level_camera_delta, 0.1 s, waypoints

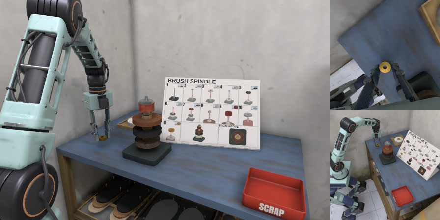R -260 386 836, 0 100 0, 74 0 67, 36. Base. Camera 443, 0 31 95, 100 0 0

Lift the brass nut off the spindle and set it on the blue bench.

R490530502500512500495 B500500500
